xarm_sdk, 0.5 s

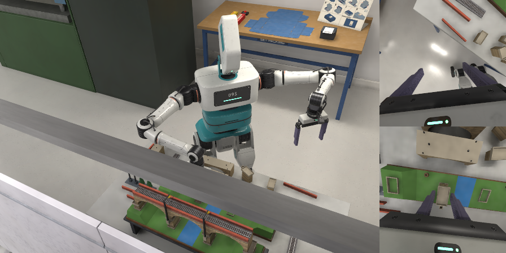R 469 -282 92, 0 0 -100, 67 75 0, 49. L 420 320 222, 0 0 -100, 0 -100 0, 128. Base. Camera 1553 -479 1444, -75 12 -64, 23 97 -8
right.set_servo_cartesian([469.3, -282.3, 92.2, 179.9, 0.0, 138.2])
right.set_gripper_position(322)
left.set_servo_cartesian([420.1, 320.0, 221.6, 180.0, 0.0, 0.0])
left.set_gripper_position(850)
base.move(0.0, 0.0, 0.0)

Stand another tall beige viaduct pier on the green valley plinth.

right.set_servo_cartesian([467.1, -272.7, 117.4, 179.8, -0.1, 134.2])
left.set_servo_cartesian([420.1, 320.0, 221.7, 180.0, 0.0, 0.1])
